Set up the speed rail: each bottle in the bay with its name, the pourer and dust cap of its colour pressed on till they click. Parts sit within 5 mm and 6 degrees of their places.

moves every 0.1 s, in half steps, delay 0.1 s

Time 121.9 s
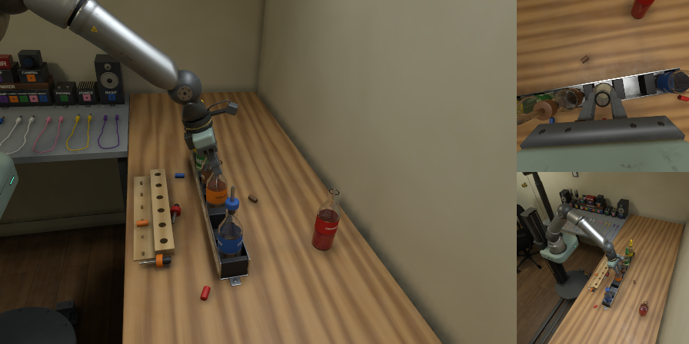C532 R484628452533594506518500402026e388527435

R500500500500500500521
hold
hold
hold
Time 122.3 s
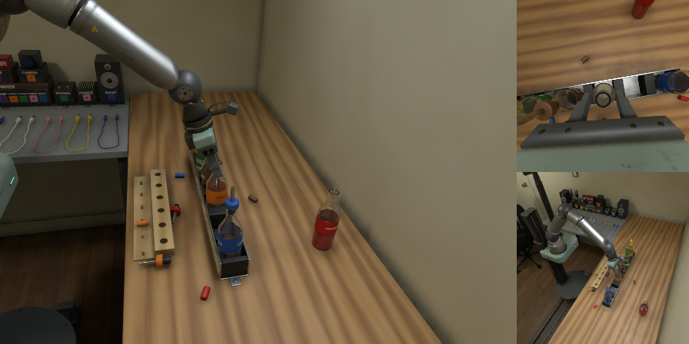C532 R484628452533594506518500402047e388527435

hold
hold
R498494498
R496484499
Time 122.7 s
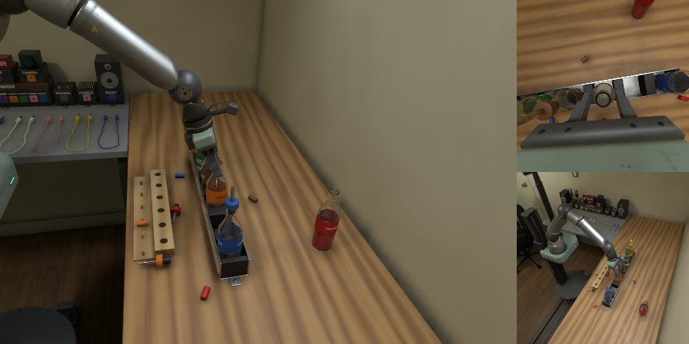C532 R484628452533594506518500402047e388527435

R494468499502506502500
R494456503503512506500
R508448511504520510500
R524450523504530512500
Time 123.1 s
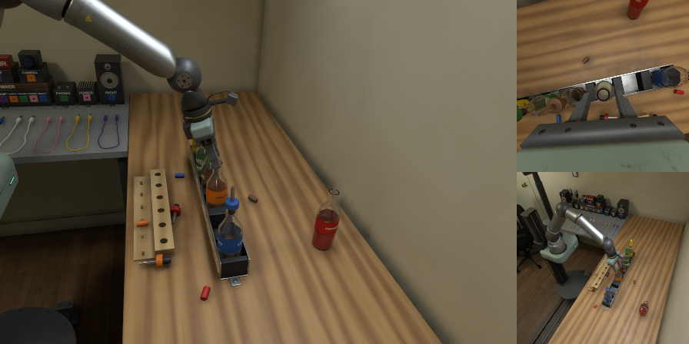C532 R483620453531595505512502401047e385525435

R544472531504538514500
R557498539506544515485
R563534540509546517500
R561560539510546515500
